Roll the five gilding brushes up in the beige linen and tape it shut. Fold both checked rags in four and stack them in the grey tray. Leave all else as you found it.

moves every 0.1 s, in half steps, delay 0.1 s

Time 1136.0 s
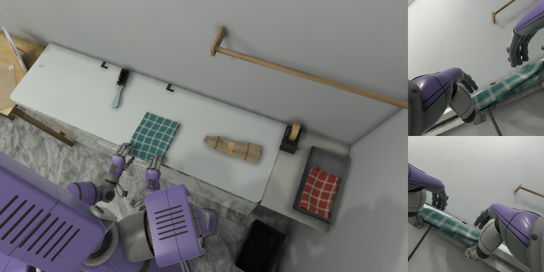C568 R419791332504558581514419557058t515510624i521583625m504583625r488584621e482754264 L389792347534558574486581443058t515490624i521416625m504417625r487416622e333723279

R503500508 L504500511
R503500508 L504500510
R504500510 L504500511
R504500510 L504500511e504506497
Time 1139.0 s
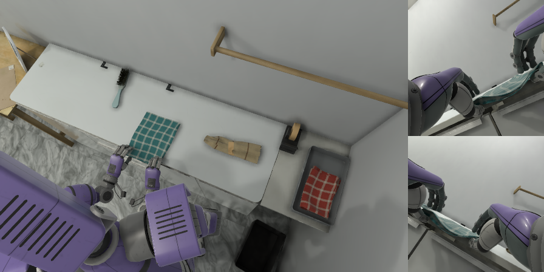C568 R420787332504558581514419557017t515531623i521562625m504564625r488559621e484754264 L389788345535557574486581443028t515474625i521431625m504431625r487431622e328724273

Rt500501500 Lt500494500i500504500m500505500r500506500
Rt501506499i500497500m500498500 L500498502
R500498500t501510498i500494499m500497499 Li500505500m500505500r500506500
R502496502t501511497m500497499 L500496502t500495500i500505500m500505500r500506500
R502496502t500508498i500495499m500497499r500499500 L502496502t500495500i500505500m500505500r500506500
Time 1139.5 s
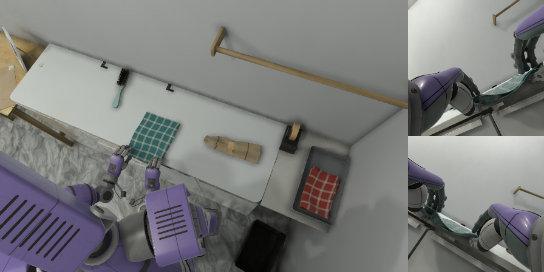C568 R419787332504558582514419557009t516536623i521559624m504563625r488559621e484754264 L389788345535557574486581443018t515469625i521435625m504436625r487437622e328724273

Rt500505498m500497499r500498500 L502496502t500495500i500505500m500505500r500506500
R502498500t500504499i500496499 L500498502498500500500t500495500i500505500m500505500r500506500
R502496502t500505499m500498500r500498500 L500498502t500495500i500505500m500505500r500506500
Ri500496499m500498500 L500496502t500495500i500505500m500505500r500506500
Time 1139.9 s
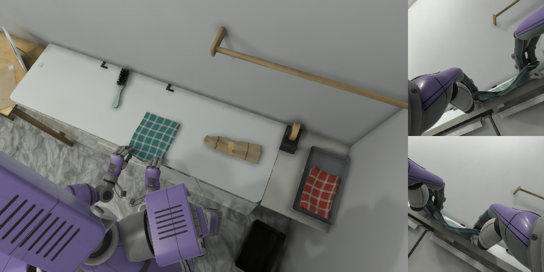C568 R420786332504558581514419557002t516541621i521557624m504559624r488557621e484754264 L389787346534558574486581443005t515463625i521442625m504443626r487445622e327723274

Ri500495499m500498500r500498500 Lt500495500i500505500m500506500r500506499
R500498500t500506498i500494498m500497499 Lt500493500i500506500m500506500r500505499
Rr500498500 Lt500492499i500507499m500506499
Ri499493498 Lt500496499i500509498m500506499
